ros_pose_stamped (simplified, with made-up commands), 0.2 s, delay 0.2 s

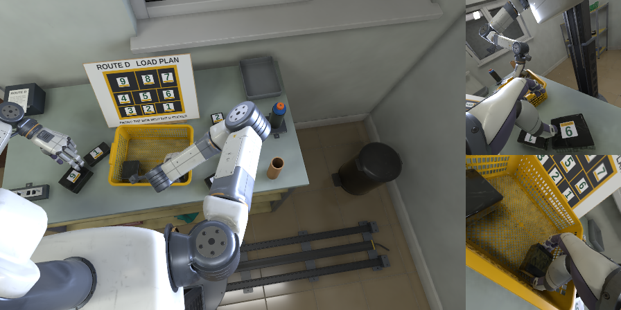R 395 -103 27, -12 -16 -98, 99 -9 -10, 63, tips 15 7 125, 24 85 125, 6 85 125, -10 40 66, -21 39 59. L 445 259 129, -37 -13 -92, 41 87 -28, 77, tips 15 -1 124, 24 -93 125, 6 -93 125, -10 -40 66, -21 -39 60. Base. Camera 46 -255 1052, 35 -6 -93, -15 -99 1
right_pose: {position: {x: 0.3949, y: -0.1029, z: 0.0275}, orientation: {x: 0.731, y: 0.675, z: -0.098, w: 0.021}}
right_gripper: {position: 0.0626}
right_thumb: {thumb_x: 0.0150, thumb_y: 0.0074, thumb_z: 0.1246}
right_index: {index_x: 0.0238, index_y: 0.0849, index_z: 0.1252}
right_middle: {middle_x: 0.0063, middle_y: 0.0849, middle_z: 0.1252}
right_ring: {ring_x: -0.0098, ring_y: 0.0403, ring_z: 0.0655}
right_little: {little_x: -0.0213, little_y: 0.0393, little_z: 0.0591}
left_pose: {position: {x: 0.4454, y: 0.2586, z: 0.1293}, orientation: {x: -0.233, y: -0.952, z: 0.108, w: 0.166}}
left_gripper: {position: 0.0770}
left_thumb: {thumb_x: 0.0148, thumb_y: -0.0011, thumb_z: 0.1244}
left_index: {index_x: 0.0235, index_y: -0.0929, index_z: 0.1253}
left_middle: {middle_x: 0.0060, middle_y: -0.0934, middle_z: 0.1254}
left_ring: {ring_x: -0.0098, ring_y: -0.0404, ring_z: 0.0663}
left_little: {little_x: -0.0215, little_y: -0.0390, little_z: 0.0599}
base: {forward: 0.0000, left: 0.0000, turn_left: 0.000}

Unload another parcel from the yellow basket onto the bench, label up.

right_pose: {position: {x: 0.3933, y: -0.1033, z: 0.0466}, orientation: {x: 0.730, y: 0.675, z: -0.098, w: 0.021}}
right_gripper: {position: 0.0458}
right_thumb: {thumb_x: 0.0170, thumb_y: 0.0344, thumb_z: 0.1215}
right_index: {index_x: 0.0226, index_y: 0.0708, index_z: 0.1245}
right_middle: {middle_x: 0.0064, middle_y: 0.0699, middle_z: 0.1222}
right_ring: {ring_x: -0.0098, ring_y: 0.0402, ring_z: 0.0612}
right_little: {little_x: -0.0205, little_y: 0.0398, little_z: 0.0550}
left_pose: {position: {x: 0.4613, y: 0.2328, z: 0.1509}, orientation: {x: -0.162, y: -0.946, z: 0.222, w: 0.171}}
left_gripper: {position: 0.0777}
left_thumb: {thumb_x: 0.0149, thumb_y: -0.0006, thumb_z: 0.1243}
left_index: {index_x: 0.0235, index_y: -0.0931, index_z: 0.1252}
left_middle: {middle_x: 0.0060, middle_y: -0.0937, middle_z: 0.1253}
left_ring: {ring_x: -0.0098, ring_y: -0.0404, ring_z: 0.0666}
left_little: {little_x: -0.0212, little_y: -0.0387, little_z: 0.0600}
